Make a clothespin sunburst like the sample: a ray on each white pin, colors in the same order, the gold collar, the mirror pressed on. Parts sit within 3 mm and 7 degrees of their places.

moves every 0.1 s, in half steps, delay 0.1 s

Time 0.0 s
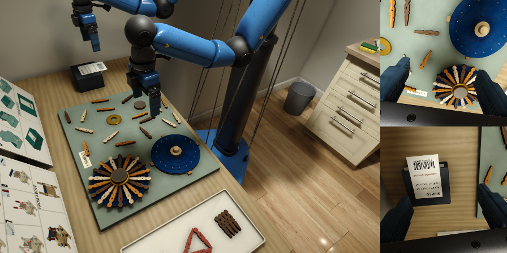C546 R409622481500600500561500421094e479588510 L476622392500600500561500421094e546588423

hold
B502500506
B505499520
B510498538
B514497552
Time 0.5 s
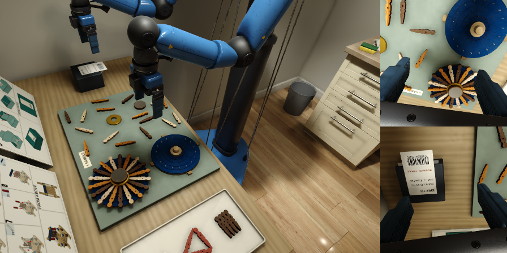C546 R409622474500600500564500424094e478588507 L479622389500600500565500424094e547588422

B516497558
B516497557
B513498548
B509499533
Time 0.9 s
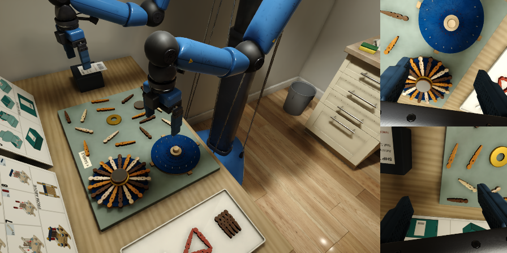C546 R408623443500600500577500436094e471588489 L492623372500600500577500436094e553588418

B503499515
hold
hold
hold
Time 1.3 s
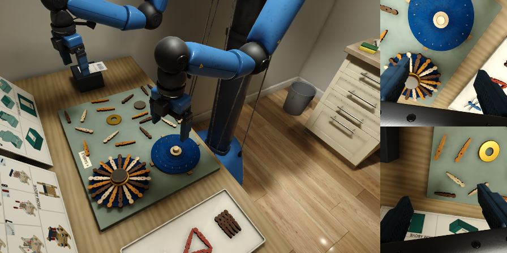C546 R409622437500600500579500439094e469588482 L496622368500600500580500439094e556588416

hold
hold
hold
hold
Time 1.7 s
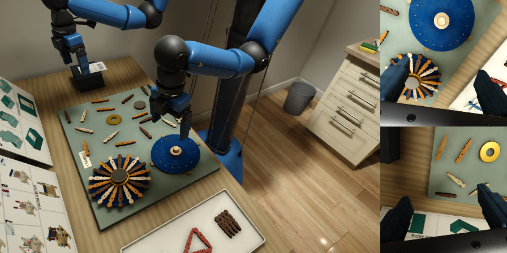C546 R409623437500600500579500439094e470588483 L496622369500600500579500439094e556588416

hold
hold
R500500503500502500460 L507498495
R500502500500502500460 L514498486499500502500
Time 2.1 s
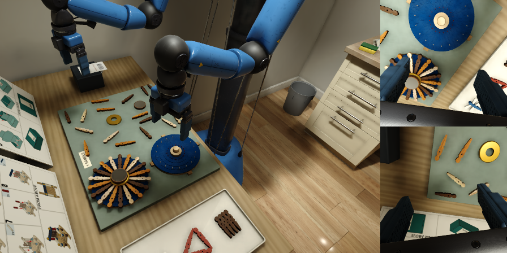C546 R409622437500600500579500439094e470588483 L496622369500600500579500439094e556588416

R500506500500504500460 L527496476497500503500
R502508504500508500500 L544494466496500505500
R503508505500512500460 L562490456493500505500
R502510507500514500460 L576486448492500506500
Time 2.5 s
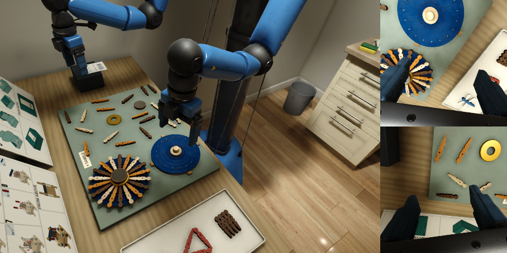C546 R409624438500600500576500435065e470589483 L504621362497600497579501439094e559589416

R502514507500516500465 L589484449491500505500
R502514507500516500500 L599482449489500504500
R502514507500516500500 L602482454487500503500
R501514508500518500500 L604480461487500503500
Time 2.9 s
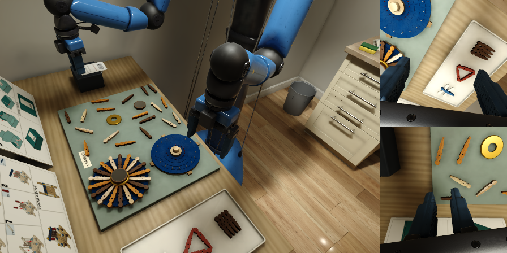C546 R409627439500600500568500426023e471589484 L524617351493599490579500439094e568592416

R502516510499518502500 L606478468487500500500
R502516510499516502500 L607478477487498500500
R504514508500516500500 L608478485486498499500
R504514508500518500500 L606476491485500496500
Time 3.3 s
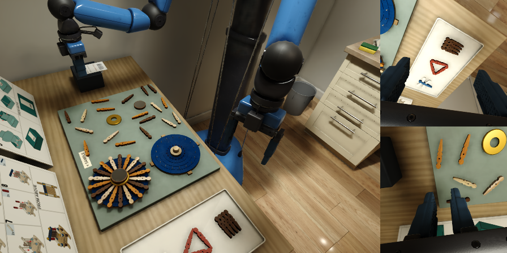C546 R410631441500600500558500418023e473590486 L548613344491598480580495440094e577594420

R502514510500518500500 L605474498487498494500
R502516510500516500500 L604474505487498494500
R504516508500516500500 L602474511486498491500
R504514508500516500500 L598472519488498490500
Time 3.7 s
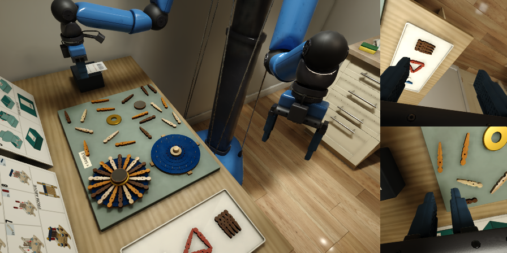C546 R410634443500600500546500411023e474591488 L571607344495595470580486441094e583595427

R501512508500516500500 L591472525488498490500
R502512507500514500500 L579476526489498491500
R503510505500512500500 L563480524492498491500
R502508504500510500500 L549484519495498491500
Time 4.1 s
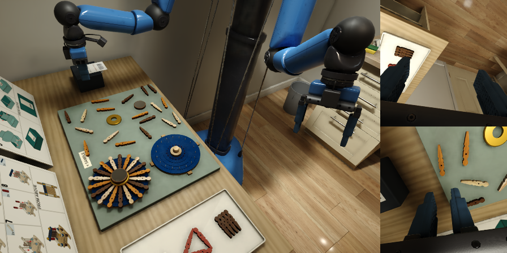C546 R411637444500600500536500407023e476592489 L590601350501592462579476444094e585596434

R500506503500506500500 L531488513497498495500
L516492508
R502500501500502500500 L507498504500500497500
hold
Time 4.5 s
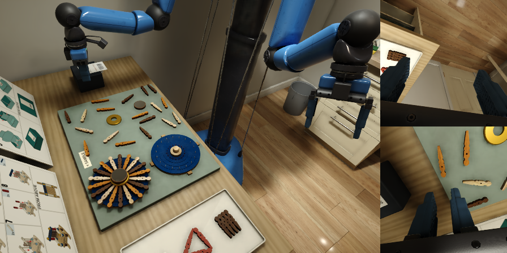C546 R411638445500600500532500405023e476592489 L596599352505591460579472445094e585596437

L500500500
hold
R500500500
R500508500e500508500 L500506500e500508500
R500522500e500522500 L500522500e500522500
R500536500e500536500 L500536500e500536503
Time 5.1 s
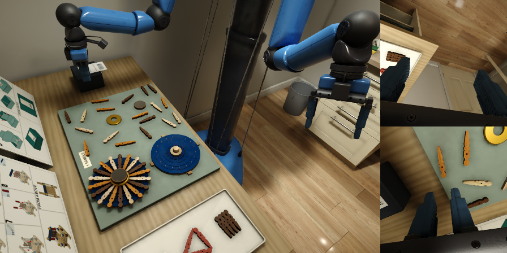C546 R411639445500600500531500405023e477593490 L597600352506591460579471445094e585597437

R500546500e500540500 L500546500e499540507
R500548500e500540500 L500548500e498540509
R500542500e500540500 L500542500e499540504
R500538500e500540500 L502538501e500540500
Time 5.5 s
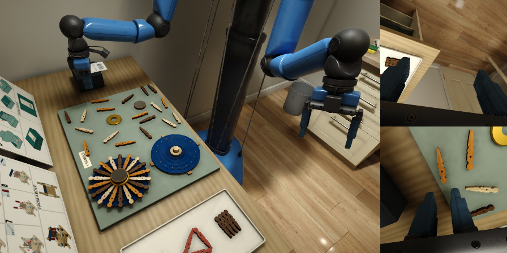C546 R411649445500600500531500405023e477601490 L597610352506591460579471445094e585605439

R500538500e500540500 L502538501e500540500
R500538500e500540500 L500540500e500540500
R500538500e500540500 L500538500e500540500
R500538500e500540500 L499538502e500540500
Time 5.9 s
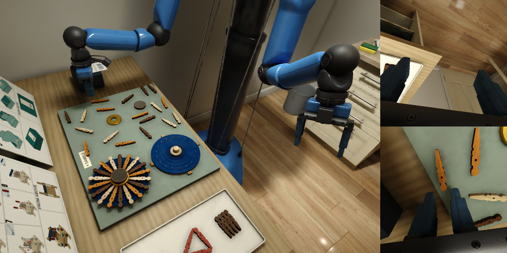C546 R411657445500600500531500405023e477610490 L597619352506591460579471445094e585614439

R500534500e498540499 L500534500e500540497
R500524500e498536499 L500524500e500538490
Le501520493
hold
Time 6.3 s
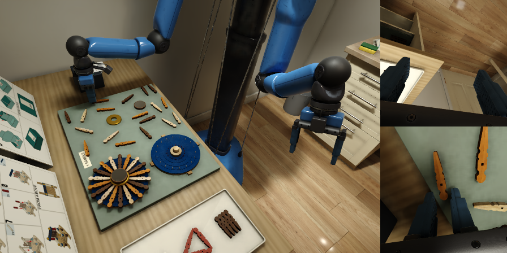C546 R411665445500600500531500405023e477618490 L597626353506591460579471445094e585623438

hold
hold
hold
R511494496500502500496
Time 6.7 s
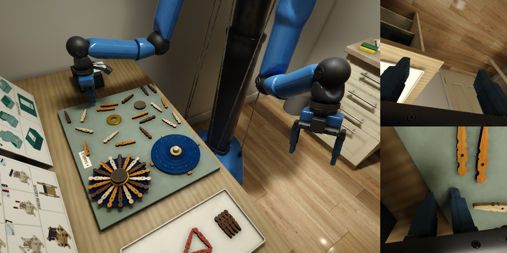C546 R411665445500600500531500405023e476619490 L597626352506591460579471445094e585623437

R525488489500504500500
R541492479500506500500
R549500475500508500500
R540508483500506500500
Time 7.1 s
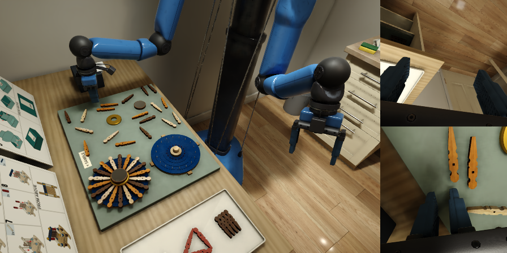C546 R416663442500600500528500404019e479619490 L596626352506591460579471445094e585623437

R520512491500504500500
R508510496
hold
R500500500
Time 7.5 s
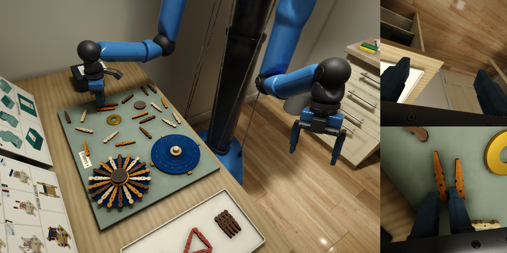C546 R422665440500600500525500403019e482620491 L597626352506591460579471445094e585623437

hold
R500500500500502500500
R500502503500504500500
R498504506500504500500
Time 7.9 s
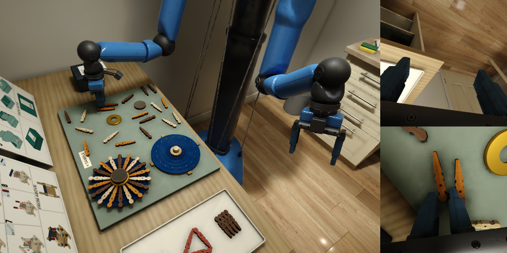C546 R422665440500600500524500403019e482620491 L597626352506591460579471445094e585623437

R496506505
R499506502
R500506500
R501510498
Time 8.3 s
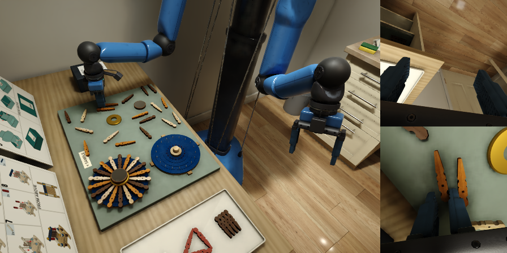C546 R422667441500600500523500403019e482620491 L597626352506591460579471445094e585623437

R500510500
R500508500500500500481
hold
hold
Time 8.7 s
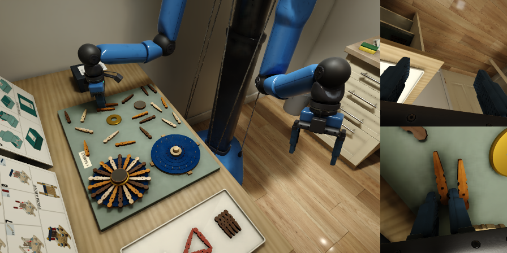C546 R422669440500600500523500403019e483620491 L597626352506591460579471445094e585623437

R502500501
hold
R500496500
R500492500
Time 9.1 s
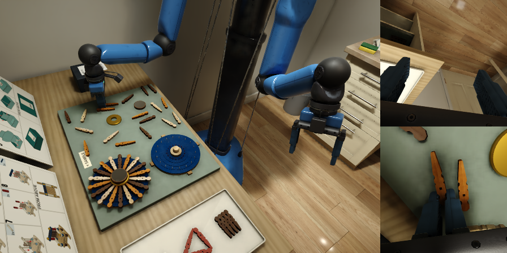C546 R422669441500600500523500403011e483620491 L597626352506591460579471445094e585623437

R501484498
R508478496500498500500
R520476491500490500500
R531478487500482500500
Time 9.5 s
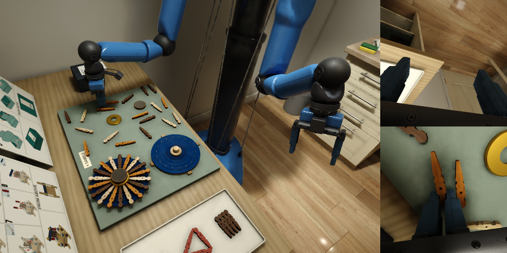C546 R423665440500600500524500403011e483620491 L596626352506591460579471445094e585623437

R541482482500474500500
R549486478500464500500
R552492478501452498500
R552494478501444498500
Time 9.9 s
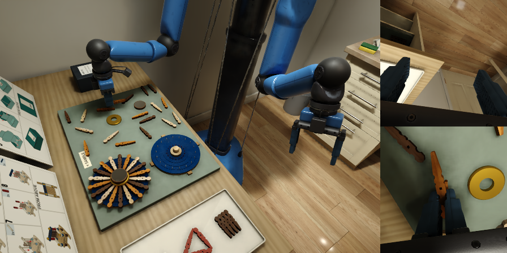C546 R433661436499600500547500412011e486621492 L597626352506591460579471445094e585623437

R550496477498434499500
R552498478498426499500
R552498478500420500500
R550498477500416500500
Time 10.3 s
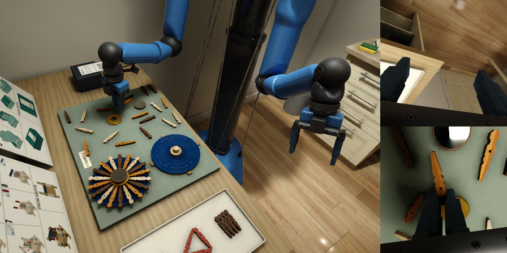C546 R444661430500600500585500448011e490622493 L597626352506591460579471445094e585623437

R552500478500414500500
R552500478500414500500
R552500475501414498500
R552500475501414498500
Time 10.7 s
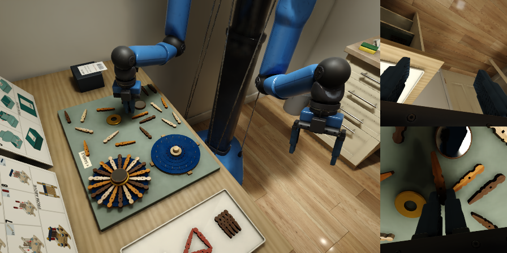C546 R456660425499600500599501511011e493622493 L597626352506591460579471445094e585623437

R550500477498414499500
R552500478498414499500
R552500478500414500500
R552500478500414500500
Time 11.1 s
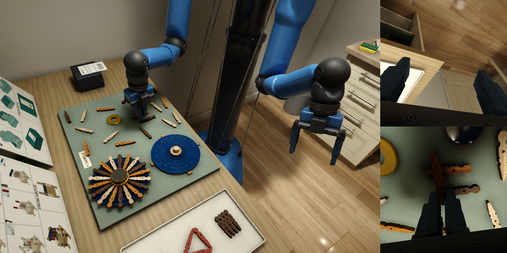C546 R467661420500600500571500570011e494622492 L597626352506591460579471445094e585623437

R550498477500414500500
R550498477500414500500
R552500478500414500500
R552500478501414498500
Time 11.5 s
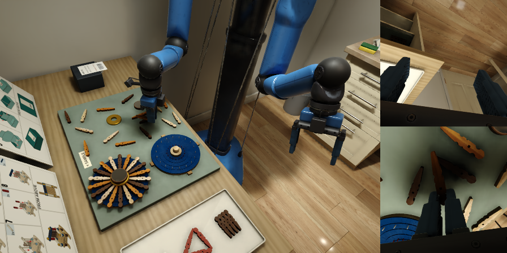C546 R478660415499600500513500599011e496622490 L597626352506591460579471445094e585623437

R553500476501414498500
R552500475498414499500
R549500478498414499500
R546500481500416500500
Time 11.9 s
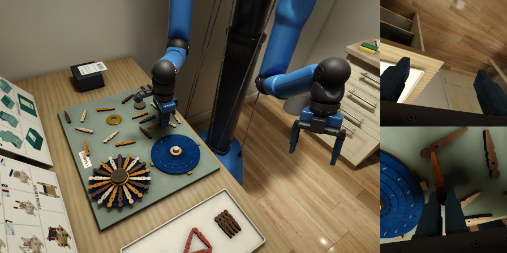C546 R490661409500600500449500586011e497621487 L597626352506591460579471445094e585623437

R542500480500422500500
R538500482500430500500
R533500485498440499500
R526500488500448497500
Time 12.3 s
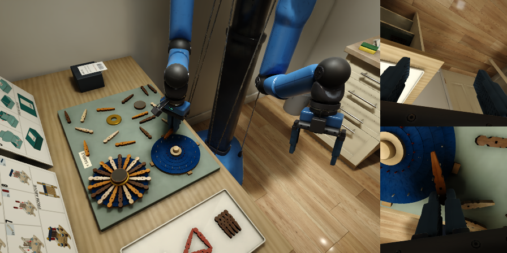C546 R499661405499600500410499544011e499620484 L597626352506591460579471445094e585623437

R520500491501458498500
R516500493500470500500
R511500496500480500500
R507500498500488500500
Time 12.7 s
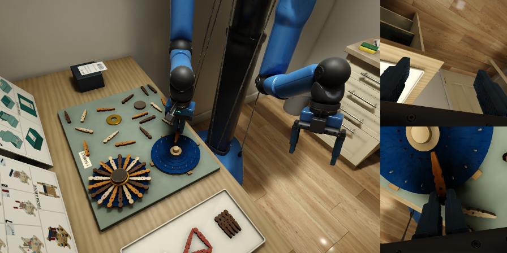C546 R503661403500600500401500517011e500620481 L597626352506591460579471445094e585623437

R503502500500494500500
R500504500
R500504500
hold
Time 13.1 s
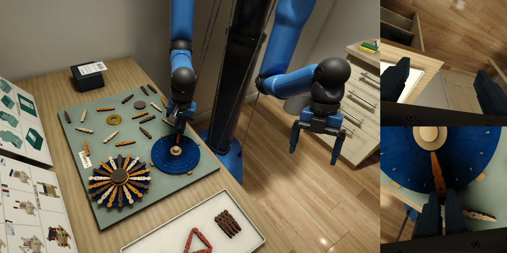C546 R504662403500600500401500512011e501620481 L597626352506591460579471445094e585623437

hold
R500500500
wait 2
R501502506
R501506508500502500500
hold
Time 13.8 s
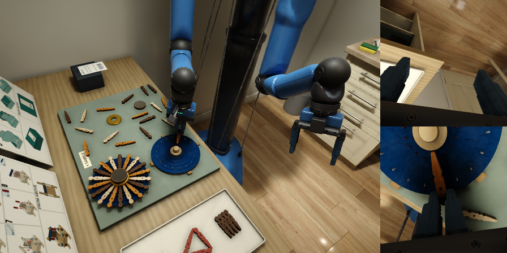C546 R504662403500600500401500513011e501620482 L597626352506591460579471445094e585623437

R500504500
R500506500
R500510500
R500512500
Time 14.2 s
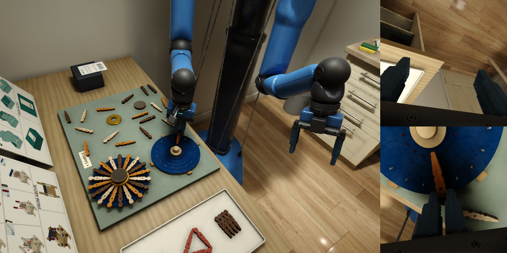C546 R504663404500600500401500513011e501620482 L597626352506591460579471445094e585623437

R500512500
R500508500
hold
hold
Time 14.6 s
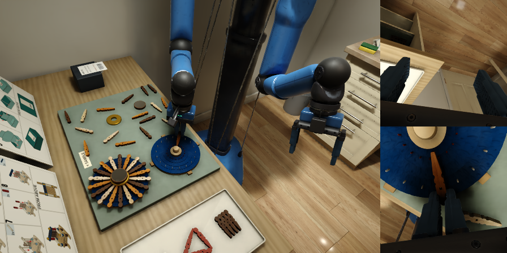C546 R504666404500600500401500513011e501620483 L597626352506591460579471445094e585623437

R500500500500500500510
R500500500500500500505
hold
hold
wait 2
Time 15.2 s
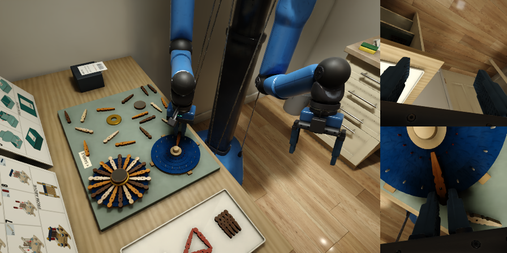C546 R504666404500600500401500513016e501620483 L597626352506591460579471445094e585623437

R500494500
R500480500
R482476500500504500500
R450482501500510500500
R423488499500518500507
